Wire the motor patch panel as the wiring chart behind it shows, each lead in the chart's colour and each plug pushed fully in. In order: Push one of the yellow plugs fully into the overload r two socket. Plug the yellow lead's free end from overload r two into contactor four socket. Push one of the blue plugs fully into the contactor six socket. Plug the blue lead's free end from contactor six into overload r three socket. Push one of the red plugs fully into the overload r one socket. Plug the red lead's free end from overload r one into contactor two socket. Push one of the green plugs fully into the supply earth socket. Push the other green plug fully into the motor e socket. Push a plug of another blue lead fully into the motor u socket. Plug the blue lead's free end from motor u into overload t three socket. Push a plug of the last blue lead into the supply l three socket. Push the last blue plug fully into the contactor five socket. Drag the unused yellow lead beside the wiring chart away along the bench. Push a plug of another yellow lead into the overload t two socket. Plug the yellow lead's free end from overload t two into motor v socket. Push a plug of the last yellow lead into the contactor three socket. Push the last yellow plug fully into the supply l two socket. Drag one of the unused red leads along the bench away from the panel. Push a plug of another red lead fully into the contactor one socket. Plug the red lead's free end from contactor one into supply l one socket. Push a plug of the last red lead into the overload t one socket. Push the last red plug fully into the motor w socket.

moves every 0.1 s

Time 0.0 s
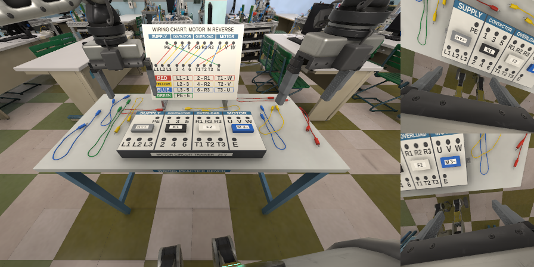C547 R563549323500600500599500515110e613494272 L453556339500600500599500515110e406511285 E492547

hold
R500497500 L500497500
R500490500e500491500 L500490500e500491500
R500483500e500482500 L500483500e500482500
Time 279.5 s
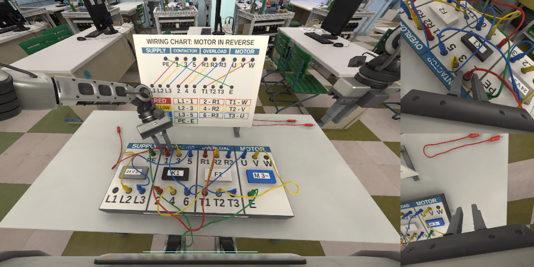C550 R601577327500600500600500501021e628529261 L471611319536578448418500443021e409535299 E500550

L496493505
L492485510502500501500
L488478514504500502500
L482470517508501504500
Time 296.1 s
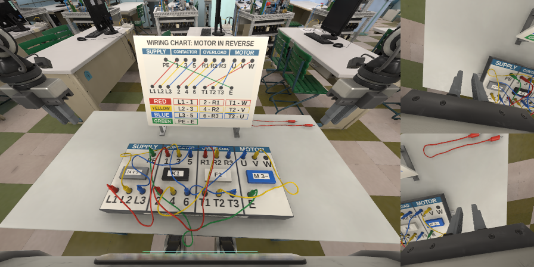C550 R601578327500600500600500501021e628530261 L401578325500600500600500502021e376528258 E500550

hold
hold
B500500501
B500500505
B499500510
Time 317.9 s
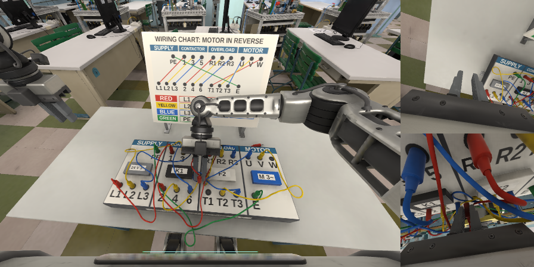C550 R501606291496571430600500494012e570549308 L401576325500600500600500502021e376528258 E500550

R507500485
R510500485
R511500487
R511500492
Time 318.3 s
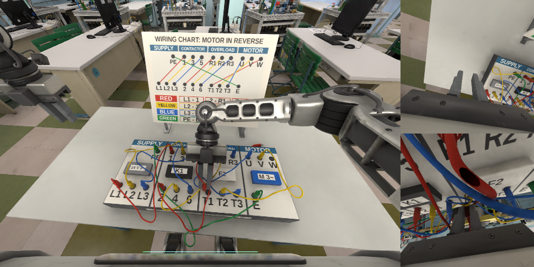C550 R505606285496571430600500494012e575550307 L401576325500600500600500502021e376528258 E500550

R510500495
R507500498
R504500499
R502500500
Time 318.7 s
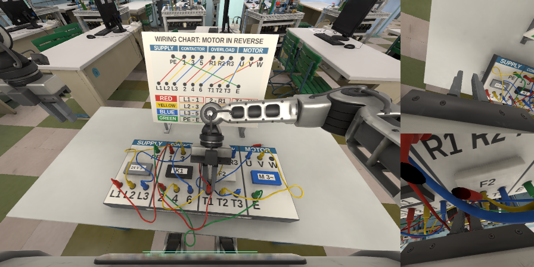C550 R508606284496571430600500494012e578550306 L401576325500600500600500502021e376528258 E500550

hold
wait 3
R500499499
R500500498
R501500497
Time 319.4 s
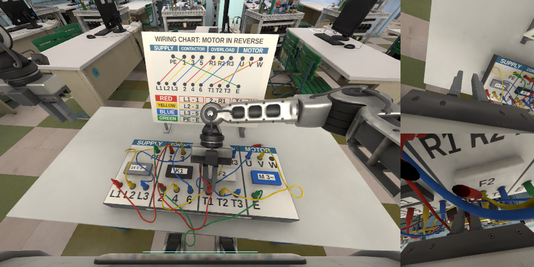C550 R508606284496571430600500494012e578549306 L401576325500600500600500502021e376528258 E500550

R501501495
R501501495
R501501497
R500501500
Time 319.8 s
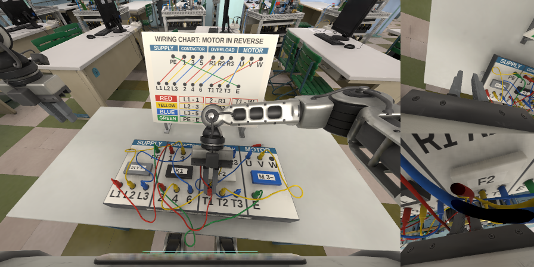C550 R509606282496571430600500494012e579550306 L401576325500600500600500502021e376528258 E500550

R500501502
R499501504
R499501505
R499500504
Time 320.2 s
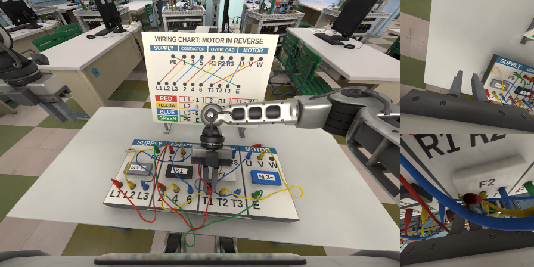C550 R508607283496571430600500494012e579550306 L401576325500600500600500502021e376528258 E500550

R499500503
hold
hold
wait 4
R501500500
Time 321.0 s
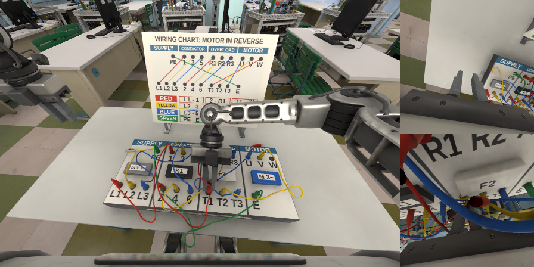C550 R508607284496571430600500494012e578550306 L401576325500600500600500502021e376528258 E500550

R501501500
R500503500
R500505500
R500506500
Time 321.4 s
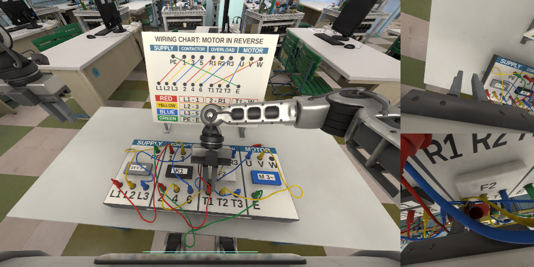C550 R508608285495571430600500494012e578550306 L401576325500600500600500502021e376528258 E500550

R501507500
R501508500501500500500
R501509500
R501509500
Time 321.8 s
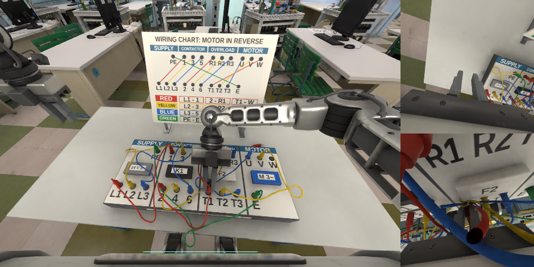C550 R508609285495571430600501494012e578551306 L401576325500600500600500502021e376528258 E500550

R501510500
R501512500
R501514500
R501515500e498502500
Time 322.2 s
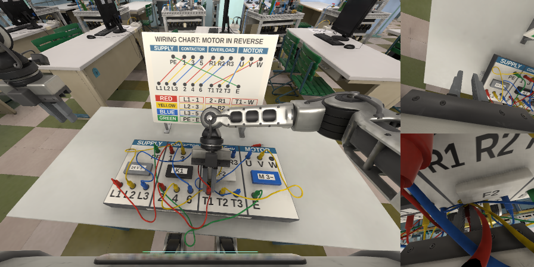C550 R508610285495570429600501494012e578552306 L401576325500600500600500502021e376528258 E500550

R501514500
R501516500
R501518499
R500500501500500500500
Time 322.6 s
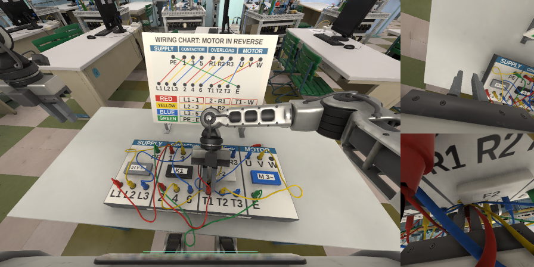C550 R508611285495569428600501494013e577552306 L401576325500600500600500502021e376528258 E500550

R500500501
hold
hold
hold
hold
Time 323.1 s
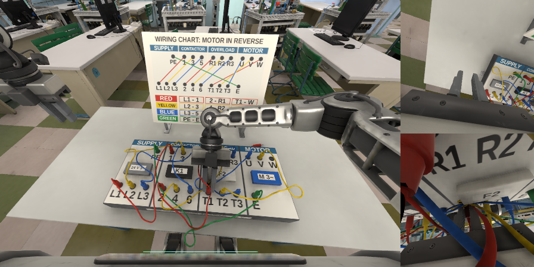C550 R508610285495569428600501494012e577552306 L401576325500600500600500502021e376528258 E500550

L500501500
R500499501
R500498501
hold
hold
R500500500
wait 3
R500500500500500500510
R500500500500500500509
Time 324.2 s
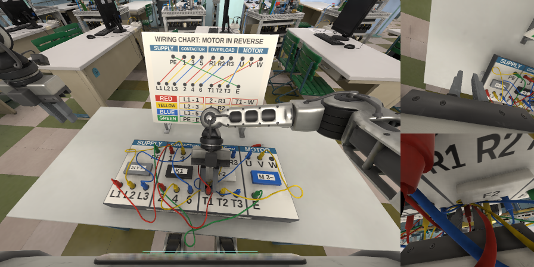C550 R508610285495569428600501494022e577552306 L401576325500600500600500502021e376528258 E500550

hold
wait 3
R500498503
R501494507
R501489513
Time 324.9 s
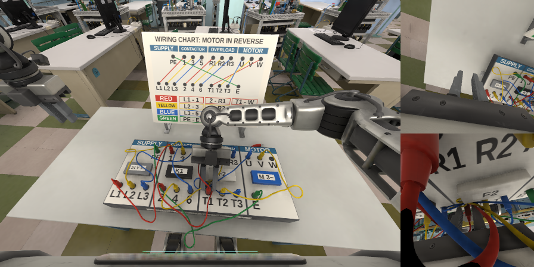C550 R508609286495569428600501494021e577552306 L401576325500600500600500502021e376528258 E500550

R502486518
R504481524501501498500
R507476527503502496500
R513472527507504493500
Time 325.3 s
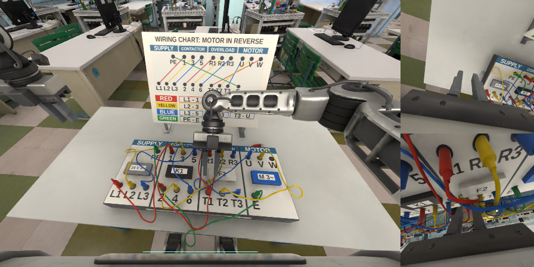C550 R510601295496571429600498492021e577546307 L401576325500600500600500502021e376528258 E500550

R520471527511506490500
R529475527516509486500
R537480528519512484500
R543488530521514483500e527468489
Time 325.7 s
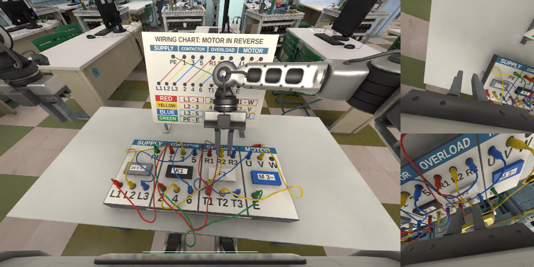C550 R521591307502585447596483477021e584533306 L401576325500600500600500502021e376528258 E500550

R547495532522515484500e526472487
R550500533523515486500e528479484
R551502534523516488500e530485481
R549507533524516489500
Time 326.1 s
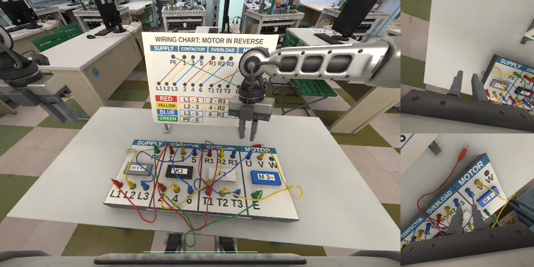C550 R542590322512596476583477449021e597524299 L401576325500600500600500502021e376528258 E500550

R545513531524516491500
R538522527524516493500
R532529523522515495500
R524533517518511496500
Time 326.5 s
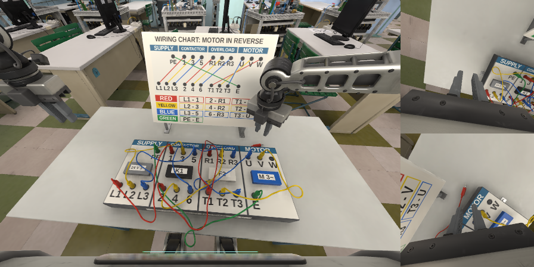C550 R557596332520598503568488428021e606525293 L401576325500600500600500502021e376528258 E500550

R516533512513508498500
R509527507508505499500
R505519503504502500500
R501511501
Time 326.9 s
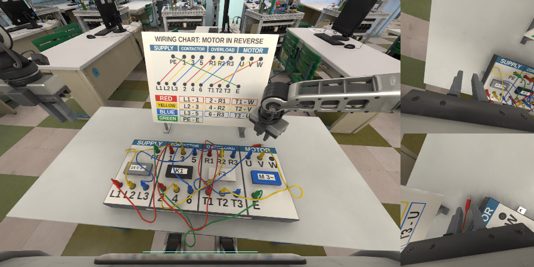C550 R564610337523596517560500420021e608530292 L401576325500600500600500502021e376528258 E500550

R500505501
hold
hold
R500500499
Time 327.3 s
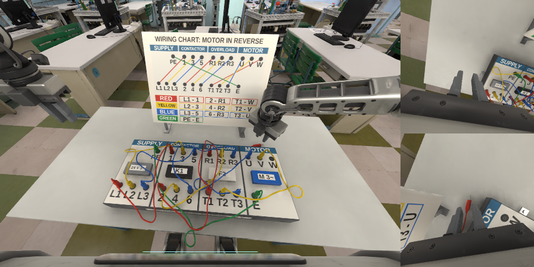C550 R564611337523596517560500420021e607531292 L401576325500600500600500502021e376528258 E500550

hold
hold
hold
R500505500500500500509
R500511500499498501500
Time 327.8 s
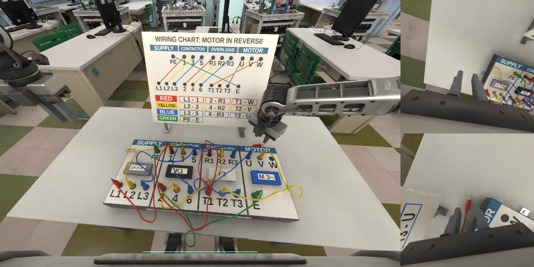C550 R564612337523596517560500420030e607531292 L401576325500600500600500502021e376528258 E500550

R500520500498497502500
R501526501498496503500e499509501
R500526500e496510503
R500521500499498501500e496508503
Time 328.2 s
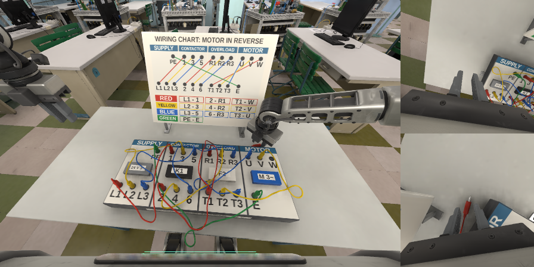C550 R564623337519597516563500423030e607536293 L401576325500600500600500502021e376528258 E500550

R500513500
R500507500
hold
hold
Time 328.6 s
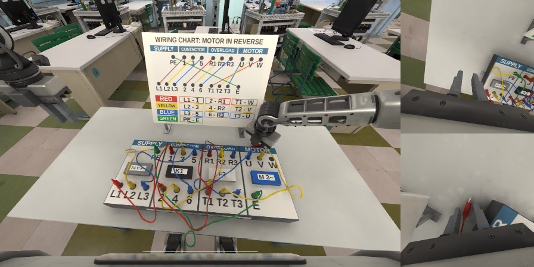C550 R564625337519597515564500423030e606537293 L401576325500600500600500502021e376528258 E500550

R500501499500500500482
hold
hold
hold
hold
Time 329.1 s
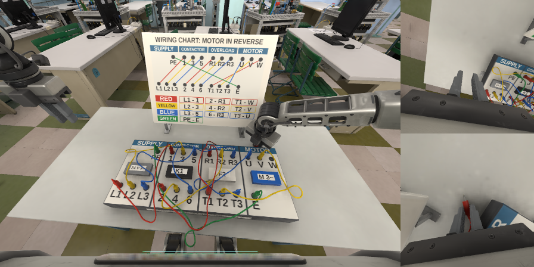C550 R564626337519597515564499423013e606537294 L401576325500600500600500502021e376528258 E500550

R500503500
R500506500
R500507500
R500507500
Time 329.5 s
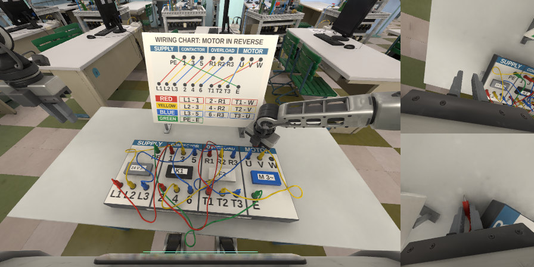C550 R564627337519597515564500423014e605538294 L401576325500600500600500502021e376528258 E500550

hold
R500505500500500501493
R500505500500500501493
R500505500500500500493
